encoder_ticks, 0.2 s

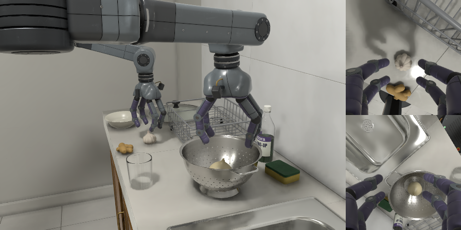R joints 93 33 -102 55 -82 80 61, 766 -212 218, 5 1 -100, -77 64 -3, 88, tips 22 -54 176, 22 53 176, -22 53 176, -22 -53 176. L joints 79 52 -97 71 -91 74 -40, 669 319 82, 0 0 -100, 50 -86 0, 61, tips 22 41 176, 22 -40 176, -22 -40 176, -22 40 176. Torso joints 744. Camera 426 -915 535, 26 91 -32, 96 -28 -3
3107,2426,886,2675,1112,2962,2742,88,22,-54,176,22,53,176,-22,53,176,-22,-53,176,2950,2637,944,2856,1010,2886,1592,61,22,41,176,22,-40,176,-22,-40,176,-22,40,176,744

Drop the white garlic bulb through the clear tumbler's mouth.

3109,2427,886,2678,1111,2962,2745,88,22,-53,177,22,54,176,-22,54,176,-22,-53,176,2949,2637,944,2856,1009,2885,1592,61,22,41,176,22,-40,176,-22,-40,176,-22,40,176,744
